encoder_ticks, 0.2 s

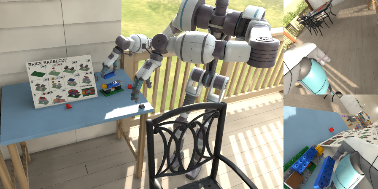R joints -25 31 42 125 34 -70 -2, 331 -632 899, -7 -22 -97, 98 -22 -2, 61, tips 22 1 154, 21 111 155, 9 55 79. L joints 107 18 -99 102 -123 80 -90, 682 -127 1126, 0 0 -100, -100 0 0, 119, tips 21 13 152, 30 -130 154, 6 -130 154. Torso joints 551. Base. Camera 1585 393 1803, -72 -42 -56, -54 84 7
1767,2398,2522,3475,2432,1249,2028,61,22,1,154,21,111,155,9,55,79,3262,2252,926,3213,643,2960,1021,119,21,13,152,30,-130,154,6,-130,154,551,0,0,2048

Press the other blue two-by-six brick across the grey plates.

1804,2368,2486,3483,2372,1231,2094,46,22,28,154,23,86,154,9,55,79,3262,2251,926,3213,643,2960,1022,119,21,13,152,30,-130,154,6,-130,154,551,0,0,2048
